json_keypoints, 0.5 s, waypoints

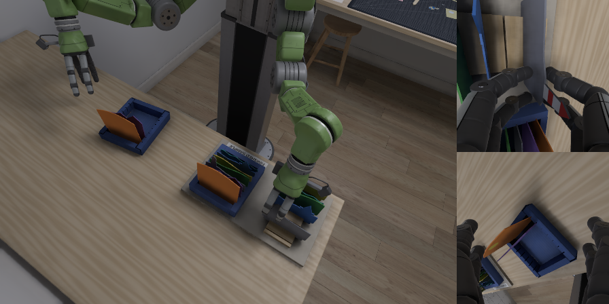R 487 -256 979, 31 35 -89, -56 -68 -46, 126, tips 19 -74 147, 18 74 147, -18 74 147, -18 -74 147. L 483 403 906, 36 1 -93, 93 2 36, 12, tips 18 20 146, 18 -8 147, -18 -8 146, -18 20 147. Base. Camera 811 417 1574, -50 -26 -82, -54 84 6
{"right": {"points": [449.7, -297.7, 1085.3, 528.1, -206.2, 1013.0, 445.7, -306.0, 945.1], "thumb": [18.9, -74.2, 147.1], "index": [18.4, 73.6, 146.9], "middle": [-18.4, 74.4, 146.9], "ring": [-18.4, -74.0, 146.6]}, "left": {"points": [440.5, 402.4, 1017.6, 498.4, 403.3, 911.3, 468.6, 402.8, 899.9], "thumb": [18.3, 19.9, 146.5], "index": [18.4, -8.0, 146.6], "middle": [-18.4, -7.8, 146.5], "ring": [-18.4, 19.6, 146.6]}, "base": [0.0, 0.0, 0.000]}

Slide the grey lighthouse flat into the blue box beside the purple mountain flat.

{"right": {"points": [449.7, -297.8, 1085.3, 528.0, -206.4, 1013.0, 445.7, -306.2, 945.1], "thumb": [18.8, -74.1, 147.2], "index": [18.4, 73.6, 147.1], "middle": [-18.4, 74.3, 146.9], "ring": [-18.4, -74.6, 146.9]}, "left": {"points": [440.5, 401.8, 1018.2, 493.7, 402.8, 910.1, 473.5, 402.5, 902.3], "thumb": [18.3, 15.9, 146.5], "index": [18.4, -1.0, 143.6], "middle": [-18.4, -0.8, 143.5], "ring": [-18.4, 16.6, 146.6]}, "base": [-0.1, 0.0, 0.000]}
